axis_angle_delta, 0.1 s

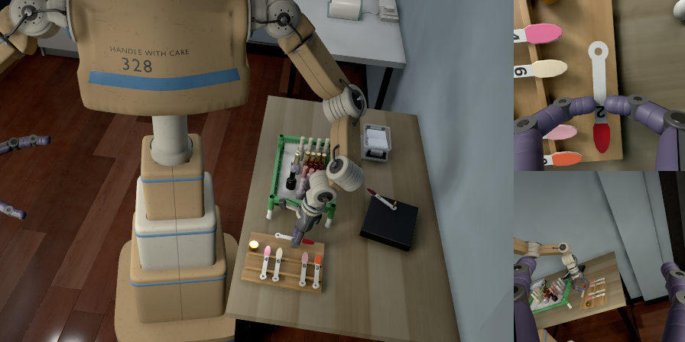R 427 -247 478, 23 97 -7, 87 -24 -43, 126, tips 0 -74 146, 0 74 147. L 270 337 29, -7 -19 -98, -94 35 0, 6, tips 0 12 130, 0 -10 131. Base. Camera 1113 33 1123, -71 15 -69, 14 99 7

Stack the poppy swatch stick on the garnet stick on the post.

right position: 0.0 0.0 0.0; rotation: -0.21 -0.97 -0.10 0.1
left position: 0.0 0.0 1.5; gripper: 0.0; thumb: 0.0 -0.3 -0.1; index: 0.0 0.3 -0.1
base: 0.0 0.0 0.0
